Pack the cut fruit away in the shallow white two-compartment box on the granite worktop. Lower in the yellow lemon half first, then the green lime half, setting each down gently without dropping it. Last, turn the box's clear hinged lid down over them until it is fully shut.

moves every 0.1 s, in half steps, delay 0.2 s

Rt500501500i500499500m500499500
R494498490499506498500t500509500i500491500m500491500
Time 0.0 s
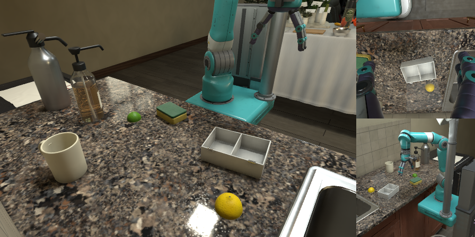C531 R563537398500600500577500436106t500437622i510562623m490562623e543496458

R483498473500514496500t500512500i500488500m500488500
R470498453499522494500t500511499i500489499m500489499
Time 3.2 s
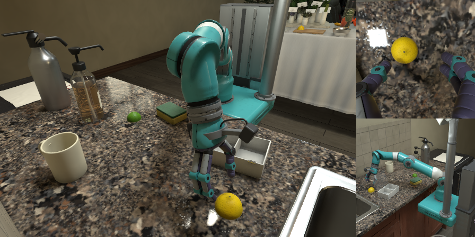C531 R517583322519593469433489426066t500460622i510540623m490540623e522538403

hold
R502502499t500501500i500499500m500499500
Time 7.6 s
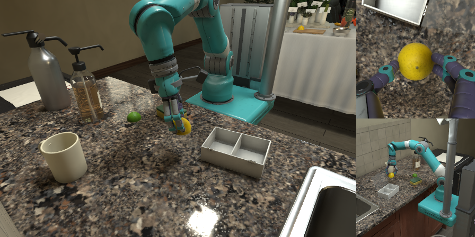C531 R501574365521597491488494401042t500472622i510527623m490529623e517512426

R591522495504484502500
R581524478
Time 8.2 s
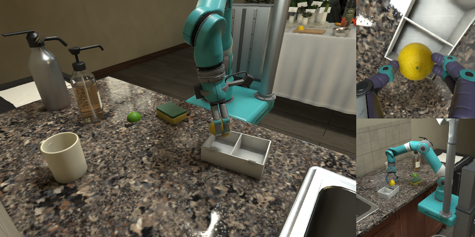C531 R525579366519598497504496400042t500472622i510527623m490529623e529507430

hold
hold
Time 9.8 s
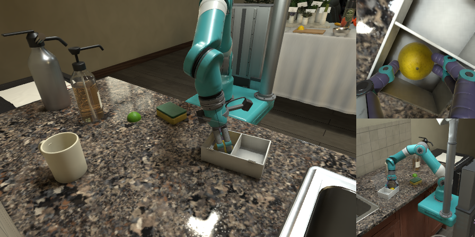C531 R527595365525597497504496400042t500472622i510527623m490529623e528511424

Rt500498500i500502500m500502500
Rm500502500
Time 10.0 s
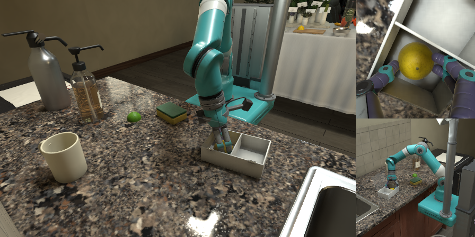C531 R527595365524597497504496400043t500471622i510528623m490529623e528511424

hold
hold
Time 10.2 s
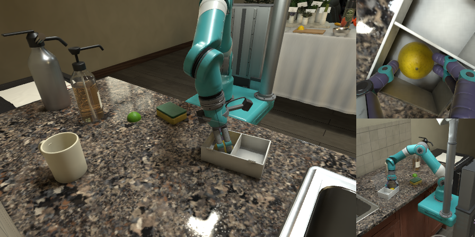C531 R527595365524597497504496400045t500470622i510528623m490530623e528511424

R498498501t500498500i500502500
R498492501
R499468498
R498444497
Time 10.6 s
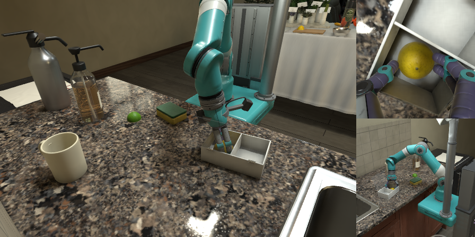C531 R527595365524597497504496400046t500470622i510529623m490531623e528511424

R498434497
R496440498
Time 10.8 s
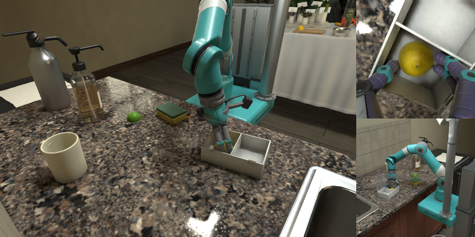C531 R526592365524597497504496400048t500469622i510530623m490531623e528510425

R497464499
hold
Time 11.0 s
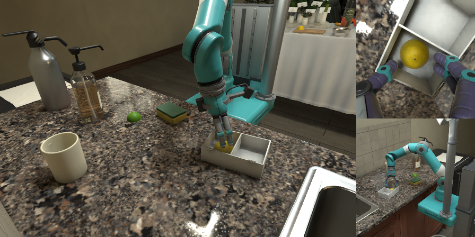C531 R526584365524597496504495400048t500468622i510530623m490531623e528509427

Ri500501500
hold
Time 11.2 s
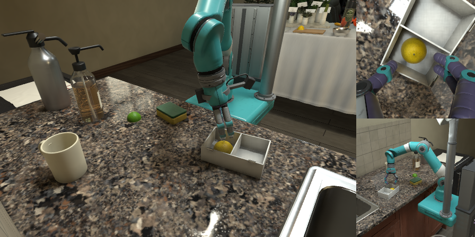C531 R526580365524597496504495400048t500468622i510530623m490531623e529508428

R498500501t500496500i500505500m500504500
R486498511501500502500t500491500i500509500m500509500
R467494523502500503500
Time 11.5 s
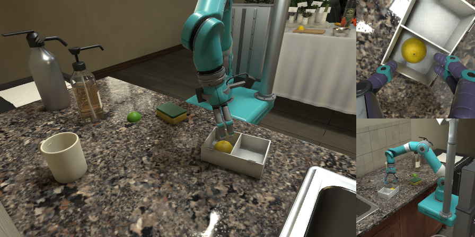C531 R526580365524597497504495400048t500468622i510531623m490531623e529508428

R445492540500500504500i500506500
R430496551500500504500
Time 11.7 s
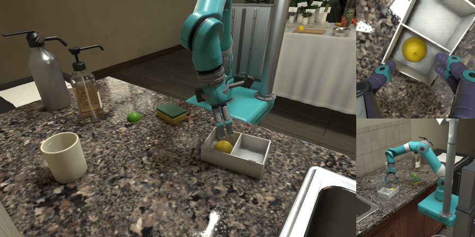C531 R525580366524597497504496400055t500465622i510534623m490535623e528508429

R423498558501502509500
R420498560502502511500
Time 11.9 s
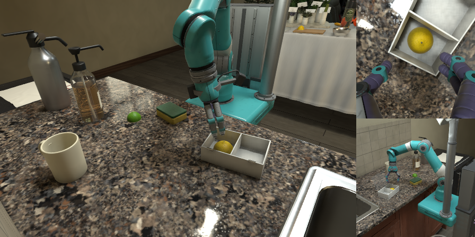C531 R519579370523597497504496400064t500460622i510539623m490539623e527506431

R418498561502502511500
R417500559504502510500
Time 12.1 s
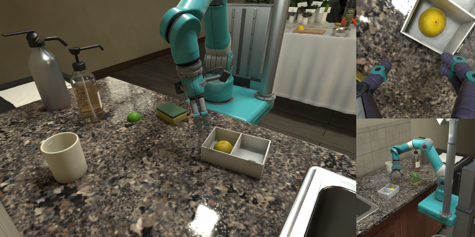C531 R511579376520598497503496400066t500460622i510540623m490540623e525505435

R418500558504502510500
R418500558502502511500
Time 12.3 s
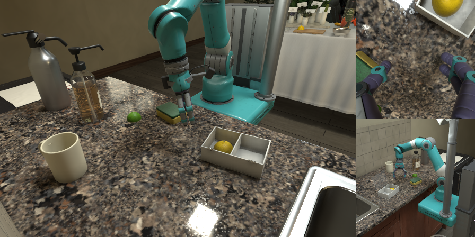C531 R502578382517599497503496400066t500460622i510540623m490540623e523503439

R418500561503500512500
R418500561504500510500
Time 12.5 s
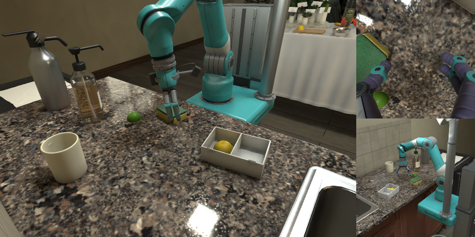C531 R493579389514599498502497400066t500460622i510540623m490540623e521503442

R417502559503502512500
R418506558503502512500
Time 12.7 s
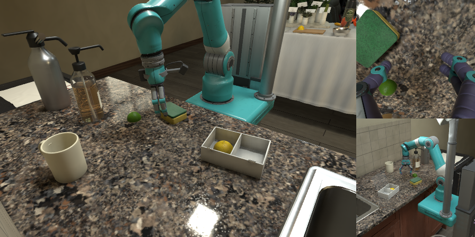C531 R484579395510599498502498400066t500460622i510540623m490540623e519502444

R426514556504502510500
R434520549501502506500
